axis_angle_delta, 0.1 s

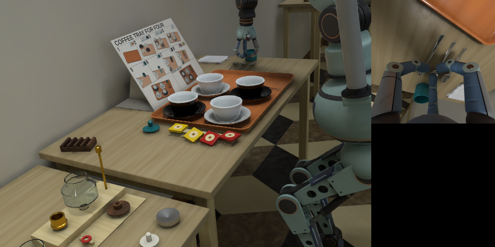R 420 -282 817, 7 -1 -100, 100 -4 7, 15, tips 0 -16 132, 13 8 133, -13 7 132. Base. Camera -246 1337 1305, 49 -77 -41, -86 -49 -11

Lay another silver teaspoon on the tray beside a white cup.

position: 0.0 -0.3 -0.1; gripper: 1.6; thumb: 0.0 -0.2 0.0; index: 0.2 0.1 0.0; middle: -0.2 0.1 0.0
base: 0.0 0.0 0.0
